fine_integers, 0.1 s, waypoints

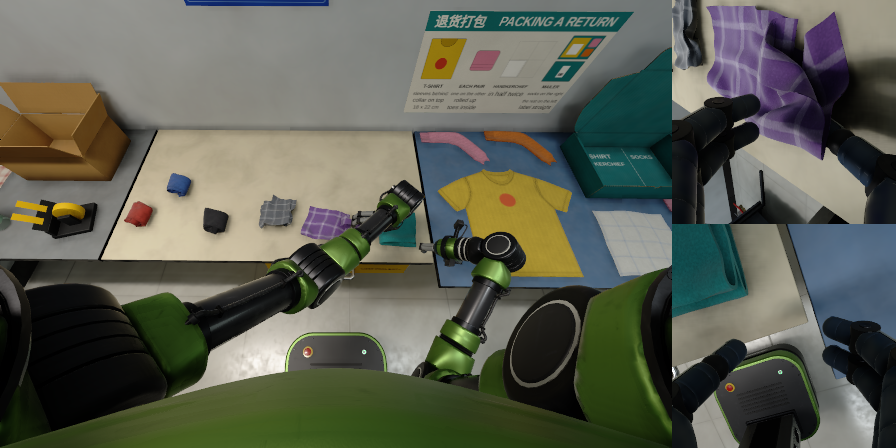R 402 -312 890, 28 0 -96, -26 -96 -8, 55, tips 0 -36 145, 12 36 147, -12 36 147. L 516 -83 851, 12 70 -70, -12 -69 -71, 36, tips 0 28 146, 12 -25 147, -12 -26 147. Base. Head 0 62. Camera 97 -2 1665, 47 0 -88, 0 -100 0
40225,-31165,89026,-30442,4133,-4294,5516,0,-3638,14507,1152,3588,14696,-1152,3587,14672,51581,-8299,85058,-23451,1949,-851,3608,0,2773,14550,1151,-2540,14693,-1152,-2550,14718,0,0,0,1,10836

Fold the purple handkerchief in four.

40230,-31111,89051,-30513,4107,-4189,5582,0,-3620,14507,1151,3565,14604,-1152,3552,14668,51567,-8280,85030,-23780,1974,-825,4158,0,2885,14535,1151,-2744,14654,-1151,-2742,14675,-47,73,0,28,10831
